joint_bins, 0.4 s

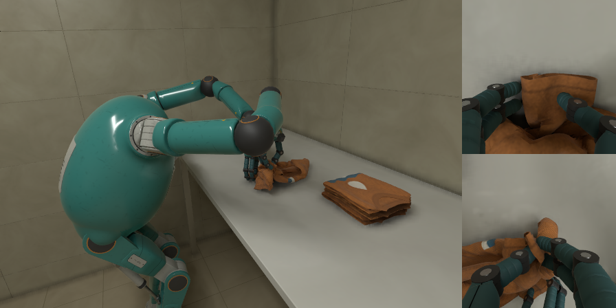R joints 95 86 -52 118 101 -97 -123, 447 -275 119, 0 0 -100, -100 0 0, 0, tips 0 -9 147, 12 4 148, -12 7 147. L joints 135 18 -103 80 -68 67 127, 454 -126 17, 1 1 -100, 72 69 2, 42, tips 0 30 145, 12 -29 147, -12 -28 147. Torso joints 375. Base. Camera -21 -1042 490, 36 87 -34, 91 -40 -5

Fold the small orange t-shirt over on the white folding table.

128 128 128 128 128 128 128 0 128 128 128 128 128 128 128 128 128 127 127 127 127 127 127 128 54 128 124 128 128 132 128 128 132 128 128 128 128 128
